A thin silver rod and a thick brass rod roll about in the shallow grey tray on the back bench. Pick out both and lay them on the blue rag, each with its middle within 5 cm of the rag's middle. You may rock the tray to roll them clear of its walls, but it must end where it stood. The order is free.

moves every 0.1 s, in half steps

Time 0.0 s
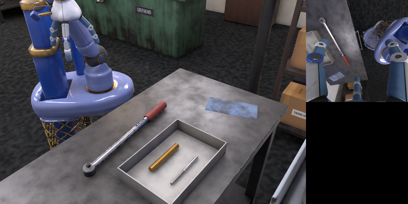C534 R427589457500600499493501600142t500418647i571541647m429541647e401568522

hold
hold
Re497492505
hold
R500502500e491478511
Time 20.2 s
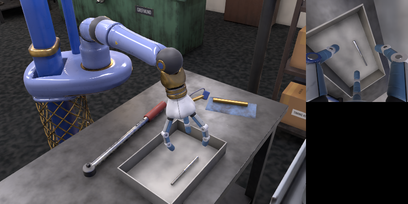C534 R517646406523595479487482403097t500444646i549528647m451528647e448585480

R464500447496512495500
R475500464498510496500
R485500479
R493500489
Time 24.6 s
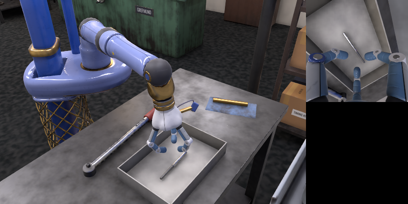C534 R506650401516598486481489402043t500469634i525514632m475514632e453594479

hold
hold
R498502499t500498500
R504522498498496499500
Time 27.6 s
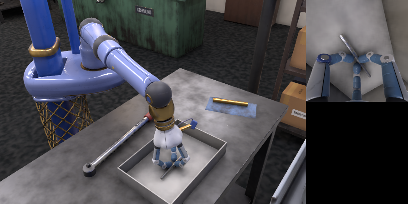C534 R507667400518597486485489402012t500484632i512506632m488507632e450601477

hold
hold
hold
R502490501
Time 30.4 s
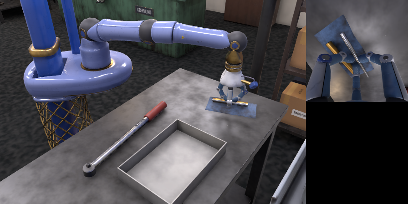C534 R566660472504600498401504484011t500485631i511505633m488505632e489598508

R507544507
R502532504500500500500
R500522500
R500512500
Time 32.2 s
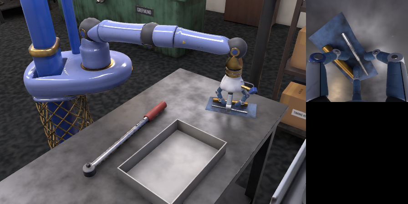C534 R567664472504600498401504484043t500469634i526514634m475514634e491601509

R499454502i508505506
R493442503498500499500t500496503
R486428508500500500500
R471418513t500497501
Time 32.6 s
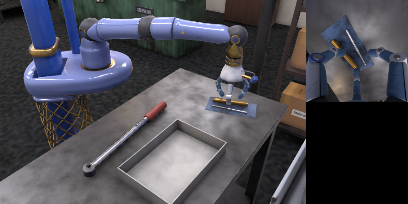C534 R566652473504600497401504484061t500462641i533519640m467519640e488593507

R460420523t500499500
R446426530t500501499
R440440533
R442452533
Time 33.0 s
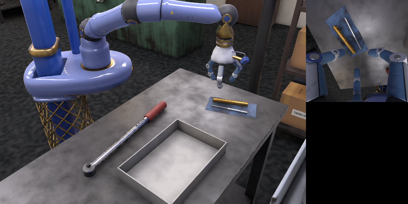C534 R555637479505600497401504484061t500462640i533519640m466519640e473573501

R451462526
R463472522t500499500
R478484512
hold
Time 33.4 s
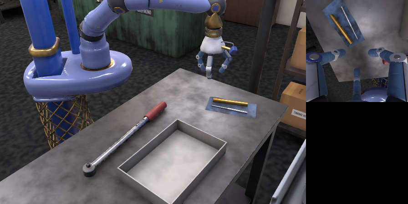C534 R547630484505600497401504484061t500462640i533519640m466519640e464564500

R500500500
hold
hold
hold
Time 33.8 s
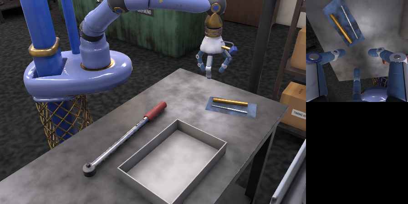C534 R547630484504600498401504484061t500461640i533519640m466519640e465564500

hold
hold
hold
hold
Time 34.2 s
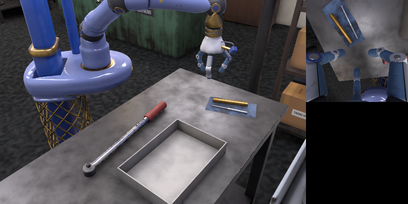C534 R547630484504600498401504484061t500461640i533519640m466519640e465564500

hold
hold
hold
hold
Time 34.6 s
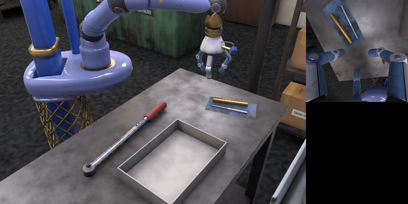C534 R547630484504600498401504484061t500461640i533519640m466519640e465564500

done
